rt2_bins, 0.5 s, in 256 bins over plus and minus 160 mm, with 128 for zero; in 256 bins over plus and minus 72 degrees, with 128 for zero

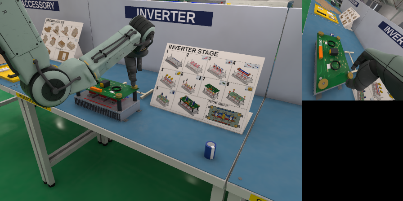R 576 12 155, 3 3 -100, 68 73 4, 23, tips 19 27 149, 20 86 150, 8 52 89, -13 49 80. Base. Camera -118 -542 517, 74 49 -46, 55 -84 0

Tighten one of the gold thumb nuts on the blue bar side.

0 142 128 105 128 128 149 203 128 128 128 128 128 128 128 128 128 128 128 128 128 128 128
